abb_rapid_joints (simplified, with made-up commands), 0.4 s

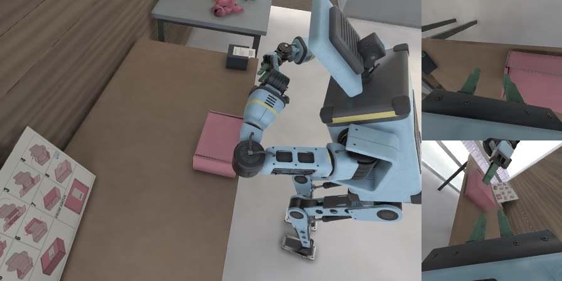R joints 74 67 -49 115 -30 36 -149, 491 -167 914, 23 97 -9, 36 0 93, 26. L joints 119 28 -72 122 -108 93 -91, 471 37 912, 36 -22 -91, 8 97 -21, 50. Torso joints 301. Base. Camera 325 955 1762, 20 -61 -77, -92 -38 6
T_ROB_R: MoveAbsJ [73.9,67.3,-48.9,115.5,-29.6,35.8,-149.5], v10, fine, tool0;
T_ROB_R: g_MoveTo 25.8;
T_ROB_L: MoveAbsJ [118.7,27.6,-72.4,122.0,-107.7,92.9,-91.4], v10, fine, tool0;
T_ROB_L: g_MoveTo 50.2;
Set_torso [301.4];
Set_base [0.0,0.0,0.0];

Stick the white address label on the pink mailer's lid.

T_ROB_R: MoveAbsJ [74.1,67.2,-49.1,115.6,-29.9,35.6,-149.2], v400, fine, tool0;
T_ROB_L: MoveAbsJ [118.7,27.9,-72.3,122.2,-107.7,92.8,-91.4], v300, fine, tool0;
Set_base [-22.0,-44.6,-7.8];
